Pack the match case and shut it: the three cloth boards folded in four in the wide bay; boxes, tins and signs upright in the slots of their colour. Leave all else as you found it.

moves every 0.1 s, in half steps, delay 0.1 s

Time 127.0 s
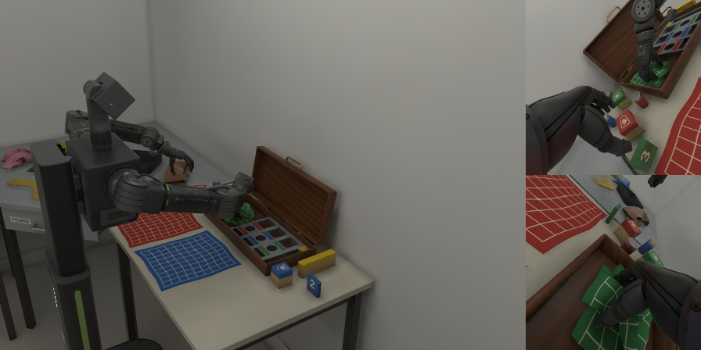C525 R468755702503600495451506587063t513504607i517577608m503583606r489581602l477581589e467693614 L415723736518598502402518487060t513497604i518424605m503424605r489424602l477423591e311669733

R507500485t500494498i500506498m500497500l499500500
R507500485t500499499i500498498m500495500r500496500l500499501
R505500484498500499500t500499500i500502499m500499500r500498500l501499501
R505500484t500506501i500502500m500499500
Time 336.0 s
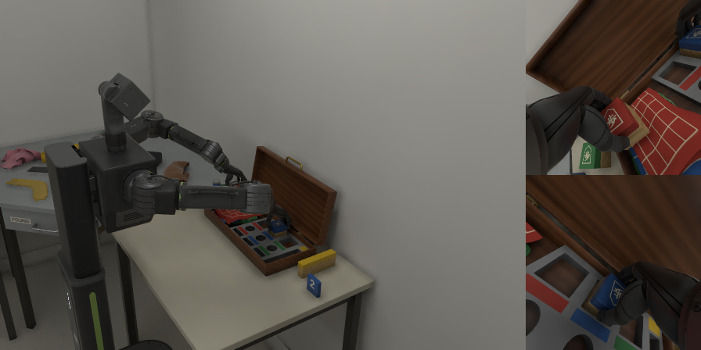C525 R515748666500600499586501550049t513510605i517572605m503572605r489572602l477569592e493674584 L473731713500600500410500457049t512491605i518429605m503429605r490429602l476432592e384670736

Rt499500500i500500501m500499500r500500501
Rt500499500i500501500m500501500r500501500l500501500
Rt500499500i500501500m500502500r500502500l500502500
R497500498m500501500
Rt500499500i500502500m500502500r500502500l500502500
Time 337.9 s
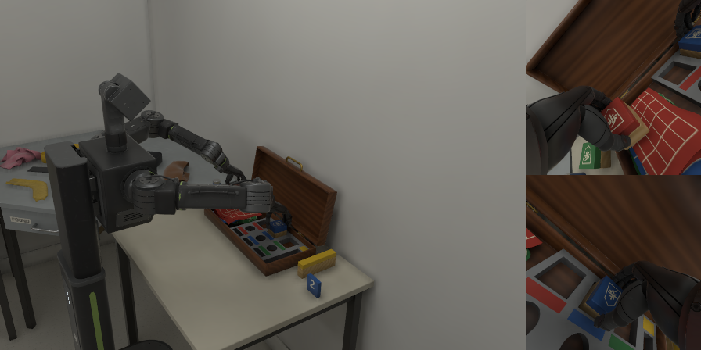C525 R514743666500600499586501550062t513502605i517576606m503577605r489577603l477577591e494672583 L473731713500600500410500457049t514491605i517429605m503429605r490430602l476432592e384670736

R507470471t500505500i500499500e504480472 L507498490
R516480446501498498500t500511500i500496500m500497500r500499500l500499500e502482449 L517498482500498500500
R522486426t500501500i500501500m501500500e501486433 L523498477
R526490417501498498500t500505500i500497500m500497500r500498500l499499500e498490420 L526498472500496500500
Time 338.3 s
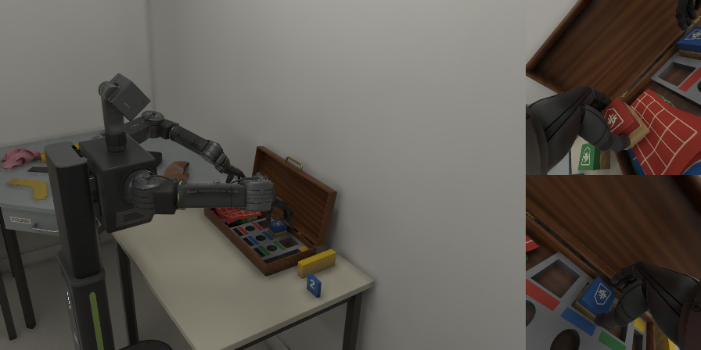C525 R515738663500600500586500550056t513507605i517575606m503575605r489576602l477577591e494668578 L474731712500600500410500457049t513491604i517429605m503429605r490430602l476432592e386670735

R525490414501498498500t500496500i501500500m500499500l499501500e494494417 L526498472
R525490414t500498500m500498500r500498500l499501500e491494420 L526498472500496500500
R524492416501500498500i500499500e488496420 L525500473500496500500
R524492416501500498500t499500500m500498500r500498500l500499500e484498422 L524500475501496498500
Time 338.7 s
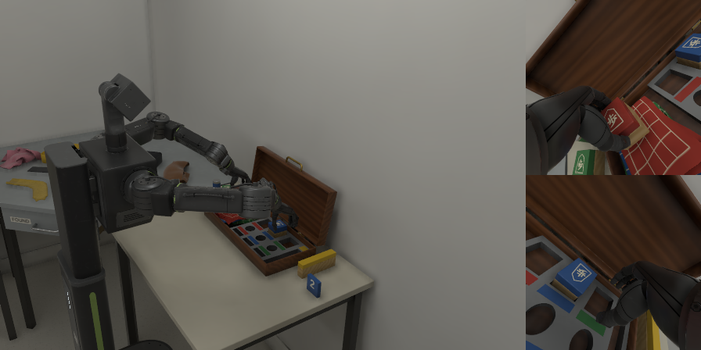C525 R520736649501600501586499552054t513507605i518573606m503574605r489574602l477574592e493667565 L478731708500600500410500456049t513491604i517429605m503429605r490430602l476432592e392670733

R524492416501500498500t500503500m500499500l500499500e480496422 L525500473501496498500
R525492414501500498500t500509500i500497500m500498500r500498500l500498500e478498428 L526500474e535506480
R528494413501500498500t500499500i500501500m500499500l500499500e475500426 L530500469500496500500e539500478
R529498412t500504500i500497500m500497500r500498500l500498500e473500432 L535498465
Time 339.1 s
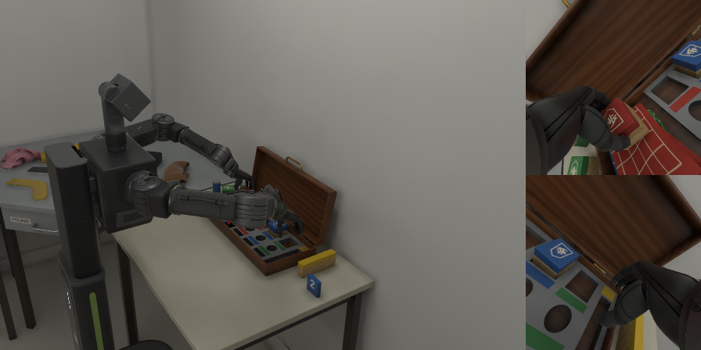C525 R525735635502600502586497552050t513509605i517572606m503572605r489572602l477573592e490666551 L483731703500600500412500453049t513491604i517429605m503429605r490430602l476432592e397671730

R532502408t500498500i500499500l500499500 L537502462500496500500
R533504407t500503500i500499500m500499500r500497500l500498500 L540502461t499481497i501510499m501505499r500503500
R533504407501500498500t500509499i500496500m500498500r500498500 L540502461501496498500
R532504408t500501500m500497500r500498500l500498500 L538502460
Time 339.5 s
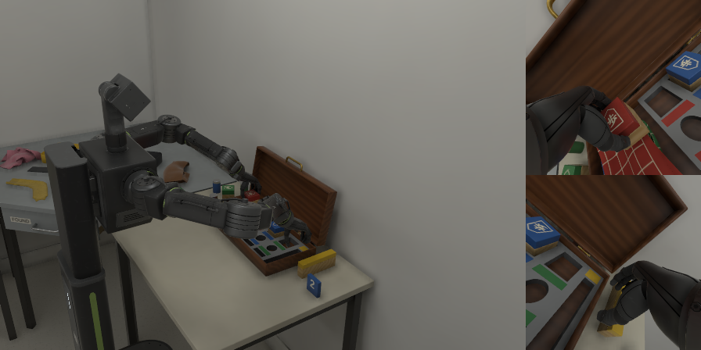C525 R530735620503600502586497552047t513511605i517570606m503570605r489570602l477571592e485667539 L489732698500600500412500452049t513491604i517429605m503429605r490430602l476432592e405671725

R532504408t500503500i500497500 L537502462499496497500
R532504408t500497500i500498500m500497500r500498500 L537502462498496499500
R532502408r500498500l499499500 L539502463
R532502408499500497500t500499500i500498500m500498500r500497500 L540502461500496500500
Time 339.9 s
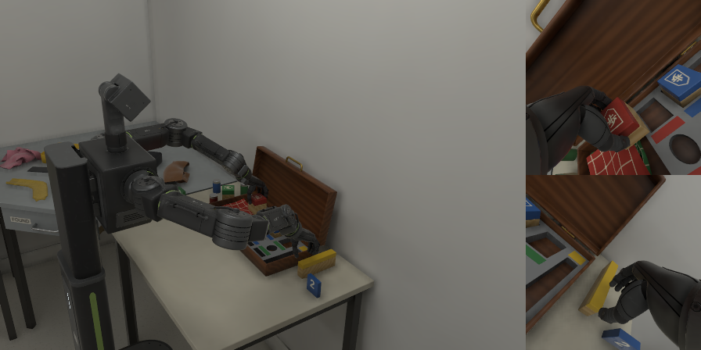C525 R536736605503600503585496552040t513515605i517567606m503567606r489568602l477569592e479668530 L496732691500600500413500450049t513491604i518429605m504429605r489429602l476432592e412673719

R533502407l500498500 L540502461501496498500
R531504413 L536502464501496498500e541504453
R522506438t500501500i500499500 L524508475
R510510466r500499500l500499500 L512516486
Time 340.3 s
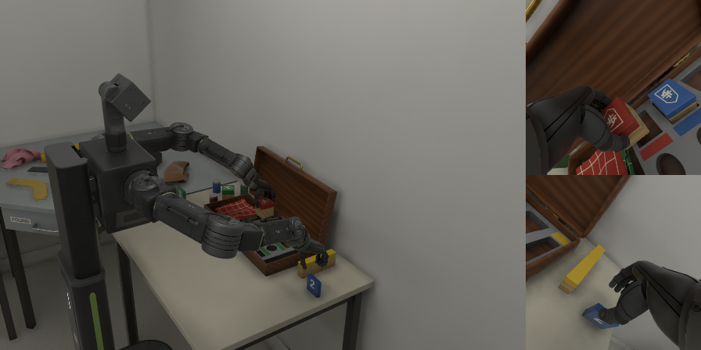C525 R542737588504600503585495552039t513514605i517565606m503565606r489565602l477567592e472670522 L504733684500600500415500448049t513491604i518429605m504429605r489429602l476432592e420674711

R500510488m500499500 L502522497
R497512498i500499500 L497524501
R497512501t500501500e510496507 L497524501
R497512501e509494508 L497522501
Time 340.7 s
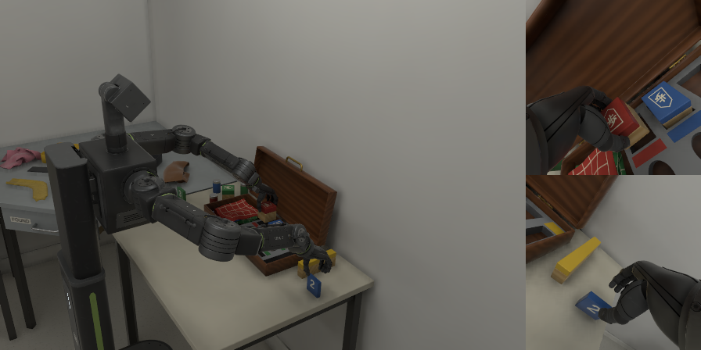C525 R543740585504600502585495552038t513514605i517564606m503564605r489564602l477566592e472670522 L505737683500600500415500448049t513491604i518429605m504429605r489429602l476432592e420676709

hold
R497504501 L497508501t501481497
hold
hold
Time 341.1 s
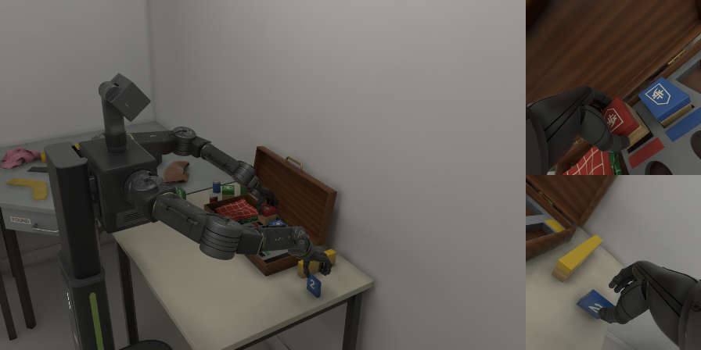C525 R543741585504600503585495552037t513515605i517564606m503564605r489564602l477566592e473669522 L505740683500600500415500448049t513491604i518429605m504429605r489429602l476432592e421677709

hold
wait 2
L494496501
R496496502
hold
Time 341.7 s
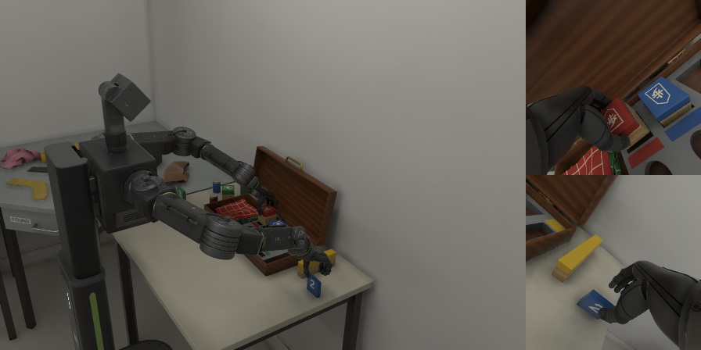C525 R543741585504600503585495552037t513515605i517564606m503564605r489564602l477566592e473669523 L505740683500600500415500448049t513491604i518429605m504429605r489429602l476432592e420677709

hold
L497498501
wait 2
R497504501 L497500501
R496510502 L494502501
R496514502 L494504501
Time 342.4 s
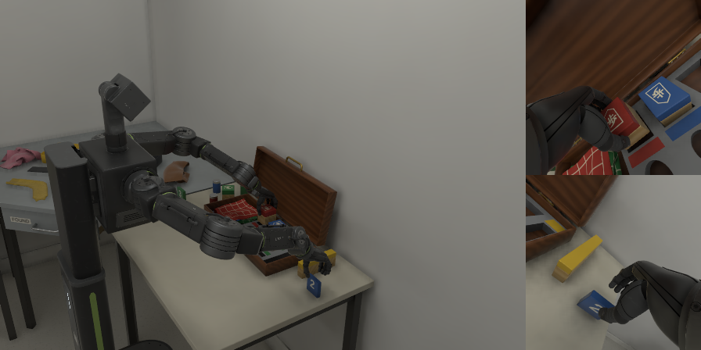C525 R543742586504600503585495552037t513515605i517564606m503564605r489564602l477566592e473669523 L505740683500600500415500448049t513491604i518429605m504429605r489429602l476432592e420677709

R494514501i500499500m500499500r500499500l500499500 L494506501
R494514501 L496508502
R496514499 L497510501
R497514501t500501500l500499500 L497510501
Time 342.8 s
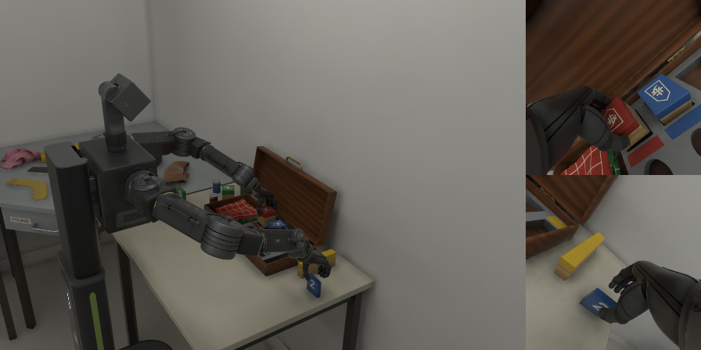C525 R543745586504600503585495552036t513515605i517563606m503563605r489564602l477566592e474670523 L504741684500600500415500448049t513491604i518429605m504429605r489429602l476432592e420678709

R497512501t500502500i500499500m500499500r500499500 L497512501
R497510501t500505499i500496499m500498499l500498500 L497514501
R497508501t500502500i500498500m500498500r500498500l500499500 L497516501t502481497m500506499r500503500
R497506501t500504500i500497500m500499500l500498500 L497516501
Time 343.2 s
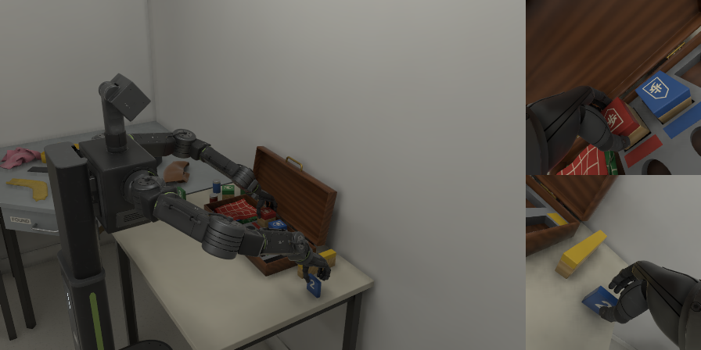C525 R543747586504600503585495552030t513518604i517560605m503561605r490563602l477564592e474670524 L504744683500600500415500448049t513491604i518429605m504429605r489429602l476432592e420680709

R497504501t500508499i500495499m500498500r500496500l500496500 L497516501
R497502501t499500500i500499500m500499500 L497512501
Rt500504499i500497499m500498499r500495500l500495500 L497510501
Rt500499500i500500501m500498500r500498500l500499500 L497506501
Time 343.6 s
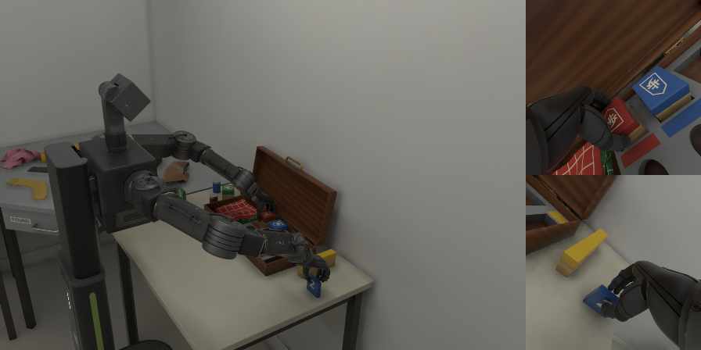C525 R543748586504600503585495552025t512522604i517558605m504560605r490559602l477561592e475670524 L504746683500600500415500448049t514491604i518429605m504429605r489430602l476432592e420681708

Rm499500500r500497500l500497500 L497506501
Rt501505499i500497500m500499500
Rt500500501i500498500m500498501
Rt500501500i500497499m500499500 Lt500481497
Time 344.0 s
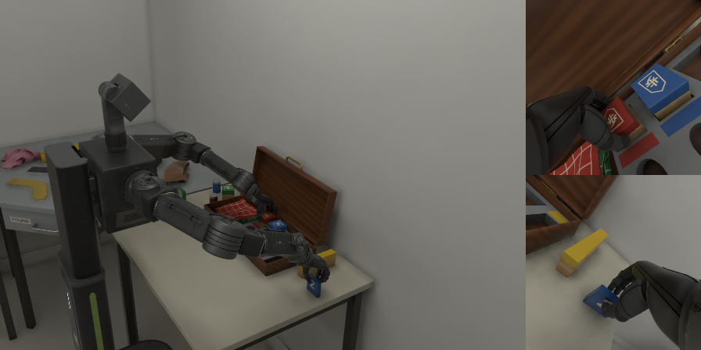C525 R543748586504600503585495552020t513524604i517555605m503558605r490556602l477557592e475670524 L504748683500600500415500448049t514491604i518429605m504429605r489430602l476432592e420682708

Rt500505499i500495499m500498500r500498500l500498500
Rt500502500i500498500m500496500
Rt500503500i500499500m500498500
Rt501509498i500496499m500497499
Rt501516495i500491497m500495498
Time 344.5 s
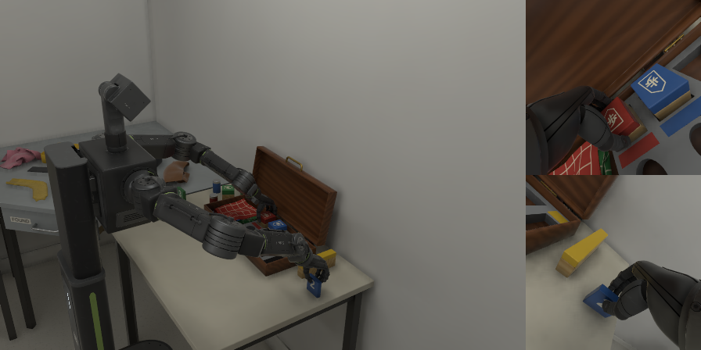C525 R543748586504600503585495552015t513527604i517552605m503555605r490554602l477556592e475670524 L504748683500600500415500448049t514491604i518429605m504429605r489430602l476432592e420682708

Rr500495500l500495500
Ri500490497r500494500
Rr500497499l500495500
Rr500496499
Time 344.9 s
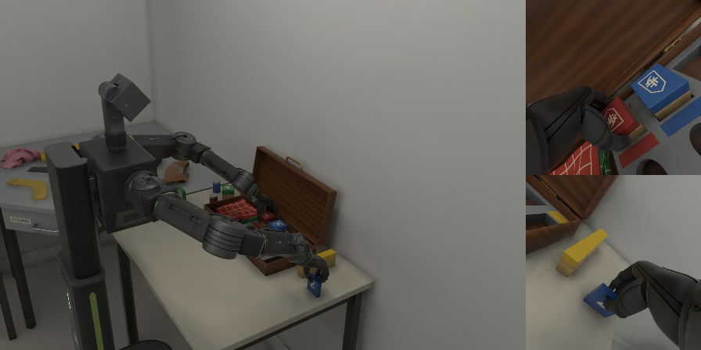C525 R543748586504600503585495552010t513530603i518552605m503552604r489551603l477551592e475670524 L504748683500600500415500448049t514491604i518429605m504429605r489430602l476432592e420682708

Rt501513495
Lt499481497
hold
hold
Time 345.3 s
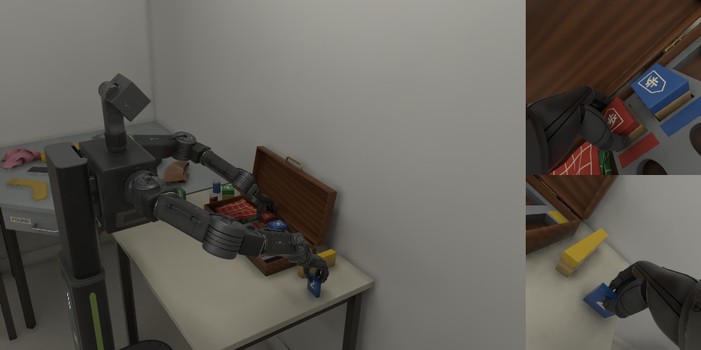C525 R543748586504600503585495552010t514530603i518552605m503552604r489551603l477550592e475670524 L504748683500600500415500448049t514491604i518429605m504429605r489430602l476432592e420682708

hold
Lt500491499i500505500m500503500r500501500
Lt501500500i500501500m500501500r500501500
R497496501 L496500499t500501500i500499500m500499500r500499500l500499500
R497492501t499513496i499490497r501497499 Lt500501500i500498500m500498500r500498500l500498500
R497488501 Li500499500m500499500
R497484501 Lt500501500i500499500m500499500r500498500l500498500
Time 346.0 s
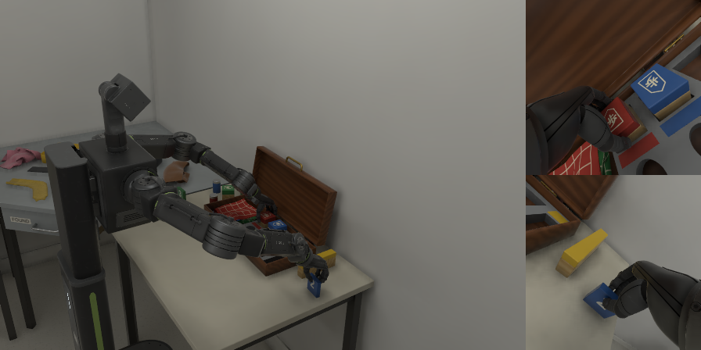C525 R543748586504600503585495552010t514530603i518552605m503552604r489551603l477550592e475670524 L504748683500600500415500448053t514493604i518427605m504428605r489428602l476431592e420682708

R497484501 L496498499t500506500i500495500m500495500r500495500l500495500
R497484501 Lt499505500i500494500r500496500l501494500
R497488501 Li500497500
Li500501500m499500500l500497499
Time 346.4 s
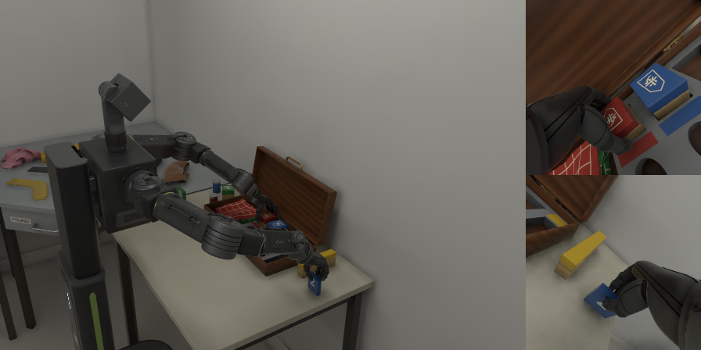C525 R543745586504600503585495552010t514529604i517551605m503552604r490550602l477550592e474670524 L504748683500600500415500448061t514497604i518423605m504424605r489424602l476426592e420682708

Ll500497499
hold
hold
R494488501 L496488499
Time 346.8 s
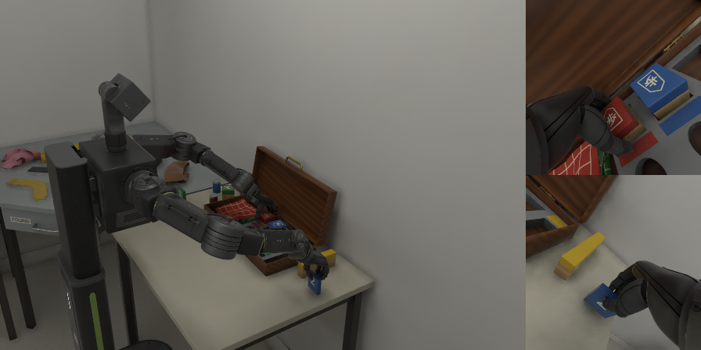C525 R543745586504600503585495552010t514529604i517551605m503552604r490550602l477550592e474670524 L504748683500600500415500448062t513498604i518424605m503423605r489424602l477423591e420682708

R493478503 L496478499
R492470502t498513494m500499500 L496470499
R493468503 L497468501
R493468503 L497468501e504480501
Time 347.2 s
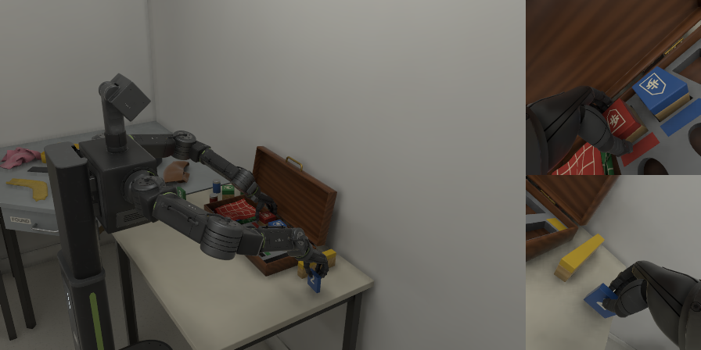C525 R543742586504600502585495552010t513530604i517551605m503552604r490550602l477550592e473670522 L504745683500600500415500448062t513498604i518424605m503423605r489424602l477422591e420680709

R493468503 L497466501r500499500e503476502
R493468503 L497466501
R489468505 L492468504i500499500m500499500l500499500
R471472526 L475472527500506500500
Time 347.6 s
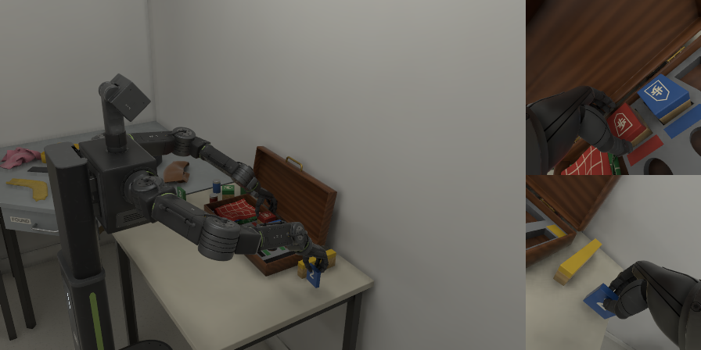C525 R542737586504600503585495552010t513529603i517551605m503552604r490551603l477550592e472669521 L504740683500600500415500448062t513498604i518424605m503423605r489423602l477422591e420677710

R451478549 L454478551500512500500t500501500r500499500
R434480567 L438482572500518500500
R427482574 L432484582501520498500i500499500m500499500r500499500l500498499e422484575
R426482576 L432486582501520498500t500501500r500499500e418484570
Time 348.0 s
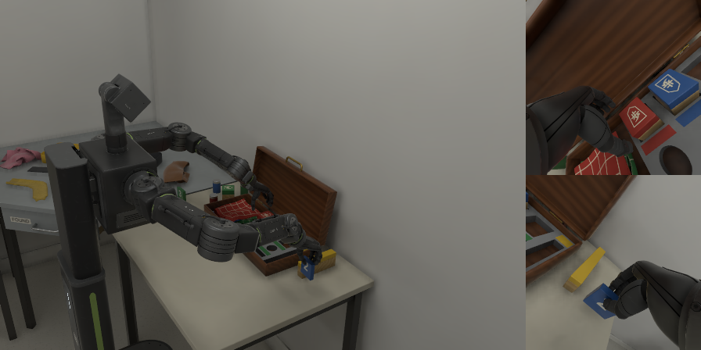C525 R535733594505600502585495552010t513529603i517551605m503552604r490551603l477550592e472669521 L497736691501600501411501454064t513499604i518423605m503423605r489422602l477422591e410674721

R426484576 L430488581500520500500t500501500i500499500r500499500e414482565
R426484576e526490529 L430488581500520500500e413484560
R427484574e530488534 L433488580500520500500e413484553
R431488572500498500500 L442490577498518499500e419488543
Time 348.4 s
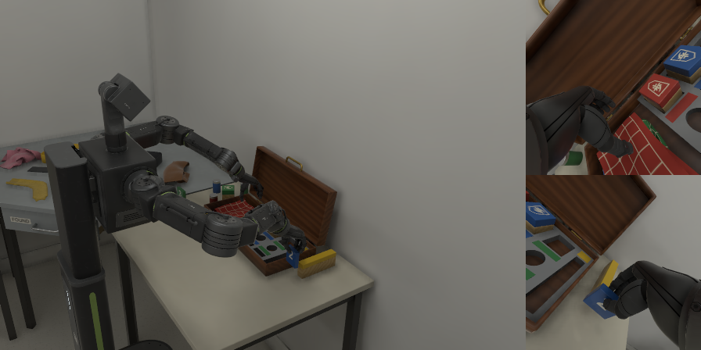C525 R523731606505600502585495552010t513529603i517551605m503552604r490551603l477550592e475668525 L486734705502600501407502464065t513499604i518422605m503422605r489421602l477422591e396671731

R435494570 L452498569500516500500t500501500i500499500m500499500r500499500e431492532
R441498569500496500500t500513496i500490496r500496498 L459502566499514502500e447498523
R443498568502496501500 L464506562499514502500e452494519
R444500566502496501500 L464508562499514502500
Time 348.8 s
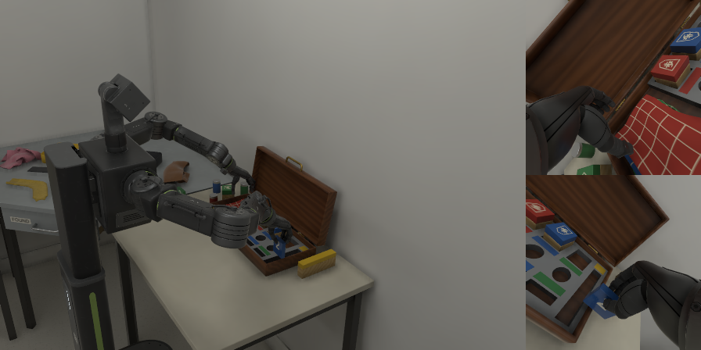C525 R513730618505600502585495553010t513529603i517551605m503552604r490550602l477550592e481666533 L479734716502600501404502473067t513500604i518421605m503421605r489421602l477422591e385670736

R443500568502496501500 L465506563500514500500l499497499
R443500568500496500500i500491497r500498499 L465506563500512500500
R443500568500496500500 L465506563500512500500
R444500566500496500500 L464506562500512500500
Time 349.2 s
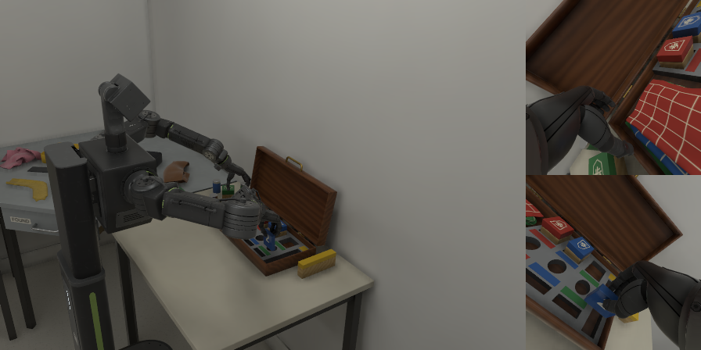C525 R505730628504600503584495554010t513529604i517550605m503552604r489550602l477550592e486666541 L474735726501600500402501480067t513500604i518421605m503421605r489421602l477421590e380670738

R444500566500496500500e529498579 L464506562502514501500
R444500566500496500500e527496582 L465506561500514500500
R444500566500496500500e524494583 L467506562499512502500
R444500566502496501500 L467506562499512502500
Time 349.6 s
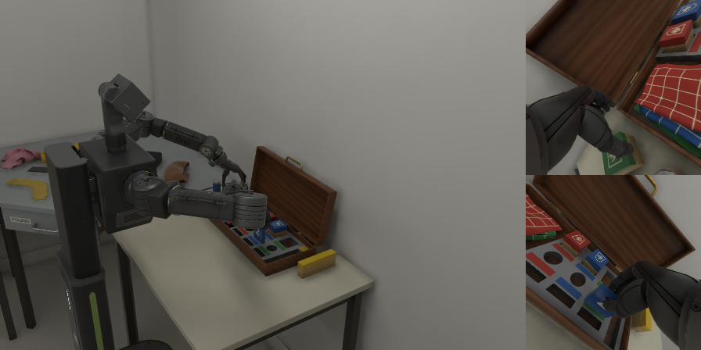C525 R496730639504600503583495556010t513529604i517551605m503552604r489550602l477550592e491665553 L468736736501600500401501488067t513500604i518421605m503421605r489421602l476420590e373670739

R447502563502496501500 L467506557500512500500
R461510544 L475506541
R479516522500498500500 L486508522502506501500
R491522506 L494510506502502501500
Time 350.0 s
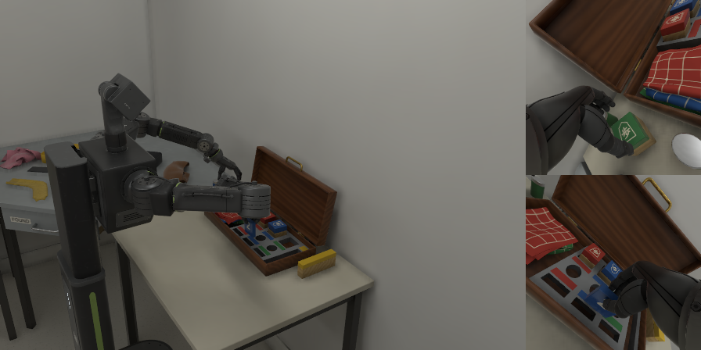C525 R488731650504600503582495558010t513529604i517551605m503552604r489550602l477550592e493666566 L463737746501600500400501494067t513500604i518421605m503421605r489421602l476420590e369671740

R498524499 L498512499
R499526497 L499512497
R499524497 L499510497
R498516499 L498506499
